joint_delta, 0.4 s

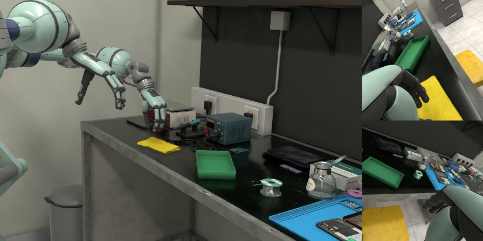R joints 105 20 -88 115 -112 94 -86, 482 15 227, 0 0 -100, 100 0 0, 96, tips 15 -12 123, 21 106 124, 4 106 125, -13 107 122. L joints 58 78 -62 101 93 -51 -17, 524 404 67, -1 0 -100, -83 56 1, 27, tips 15 -26 124, 24 -68 125, 7 -67 125, -10 -40 66. Torso joints 318. Camera 911 -1066 460, -18 95 -23, 98 20 4

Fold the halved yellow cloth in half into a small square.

R500500500499500500500500 L460537484564473565537480t502482495i499508498m500509497r500499498
